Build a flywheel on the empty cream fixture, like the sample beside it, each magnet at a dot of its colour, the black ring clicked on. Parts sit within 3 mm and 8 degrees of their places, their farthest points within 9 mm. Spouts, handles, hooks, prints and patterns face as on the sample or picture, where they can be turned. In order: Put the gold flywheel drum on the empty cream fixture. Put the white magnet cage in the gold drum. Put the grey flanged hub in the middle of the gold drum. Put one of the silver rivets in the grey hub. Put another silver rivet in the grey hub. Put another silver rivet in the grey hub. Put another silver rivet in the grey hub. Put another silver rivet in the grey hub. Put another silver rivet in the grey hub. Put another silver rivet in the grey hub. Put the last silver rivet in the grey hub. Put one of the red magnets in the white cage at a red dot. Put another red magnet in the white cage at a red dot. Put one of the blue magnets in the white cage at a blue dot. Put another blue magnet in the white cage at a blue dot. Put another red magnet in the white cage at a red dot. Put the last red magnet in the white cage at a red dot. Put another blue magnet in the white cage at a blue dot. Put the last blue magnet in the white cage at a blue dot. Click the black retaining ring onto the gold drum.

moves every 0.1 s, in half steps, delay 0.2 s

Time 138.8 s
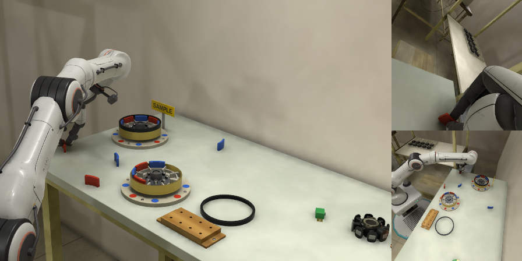C522 R405667630486598516405491471000t521554676i523579678m509562604r486557593l470556584e426599532

Rt501511496i502489496r500500496l501500496
R499490496t501512496i502489496m500500495r500500496l501501496
R500480497t501511497m500500496r500500496l501501496
R505464493501502501500m500500496r499500496
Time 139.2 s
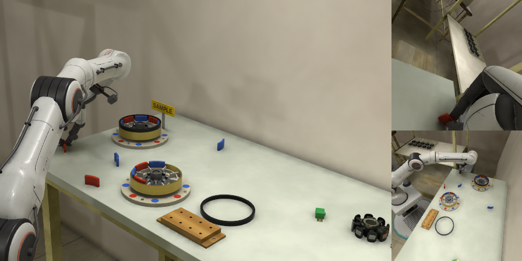C522 R405667630486598516405491471000t522555676i523577678m509562601r486557590l470556581e426599532

R514452485501506501500m500500496r499501496l500501497
R533442468500514500500m500500496r500501496l500501497
R551440455500520500500m500500496r500501496l500501497
R567448440500526500500m500500496r500501497l500501497
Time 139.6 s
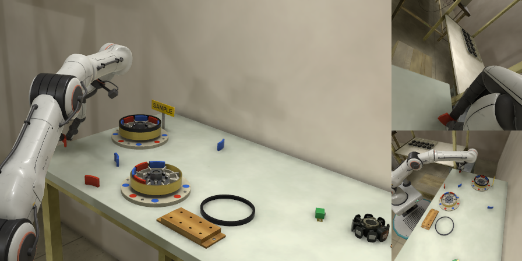C522 R407659628486597517404491474000t522555676i523578678m509563595r486557585l470557576e427592527

R576460432500528500500
R581472429499530501500m500501497r499502498l500501498
R582482430497532500500
R582492430499532499500
